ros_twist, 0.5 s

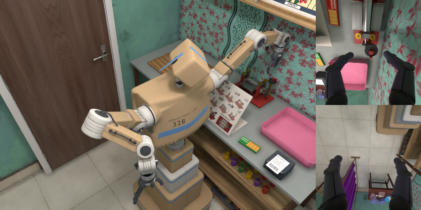R 274 -383 229, 0 0 -100, 0 100 0, 126, tips 0 -74 146, 0 74 147. L 72 783 277, 0 0 -100, -10 99 0, 75, tips 0 46 146, 0 -45 147. Base. Camera 779 -690 1345, -58 42 -69, 60 80 -2

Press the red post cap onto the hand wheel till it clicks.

right_twist: {linear: {x: -0.001, y: 0.000, z: 0.000}, angular: {x: 0.00, y: 0.00, z: 0.00}}
right_gripper: {position: 0.126}
right_thumb: {thumb_x: 0.000, thumb_y: 0.000, thumb_z: 0.000}
right_index: {index_x: 0.000, index_y: 0.000, index_z: 0.000}
left_twist: {linear: {x: -0.065, y: -0.034, z: 0.046}, angular: {x: 0.00, y: 0.00, z: 0.00}}
left_gripper: {position: 0.075}
left_thumb: {thumb_x: 0.000, thumb_y: 0.000, thumb_z: 0.000}
left_index: {index_x: 0.000, index_y: 0.000, index_z: 0.000}
cmd_vel: {linear: {x: 0.000, y: 0.000}, angular: {z: 0.000}}
